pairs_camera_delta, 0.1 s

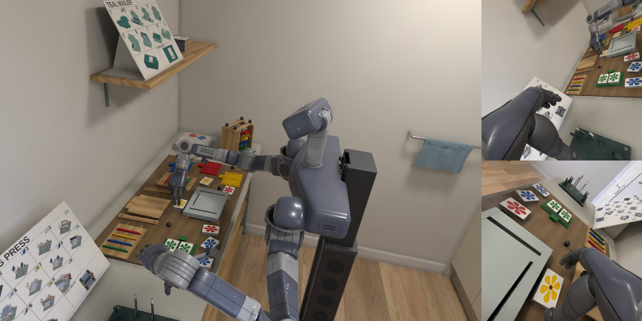R -285 174 1636, -10 87 48, -19 46 -87, 82, tips 15 -1 124, 24 95 125, 7 95 125, -10 40 66, -21 39 60. L -224 308 951, -23 73 65, 51 66 -56, 96, tips 15 12 123, 21 -106 124, 4 -106 125, -13 -107 122, -28 -104 102. Base. Camera 1024, 9 -87 -48

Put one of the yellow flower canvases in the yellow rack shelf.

R: position x=+0 y=+4 z=+2 rotation rx=+0.0 ry=-0.2 rz=-0.1 grip=-1 thumb thumb_x=+0 thumb_y=+0 thumb_z=+0 index index_x=+0 index_y=+0 index_z=+0 middle middle_x=+0 middle_y=+0 middle_z=+0 ring ring_x=+0 ring_y=+0 ring_z=+0 little little_x=+0 little_y=+0 little_z=+0 | base forward=+0 left=+0 turn_left=+0.0
